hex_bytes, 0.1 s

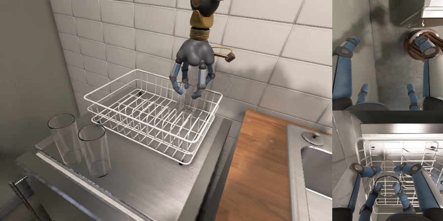R 111 310 586, 0 100 0, -96 0 -29, 56, tips 0 -39 178, 39 0 179, 0 37 178, -36 0 178. L -732 139 296, 0 100 0, 96 0 29, 195, tips 0 110 179, 110 0 179, 0 -110 179, -110 0 179. Camera 1309, 4 58 82, 100 -7 0

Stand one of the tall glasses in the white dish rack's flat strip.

7FE800816800800800CA5800800800800800800800800800800800800800800800800800800000800800800800800800800800800800800800
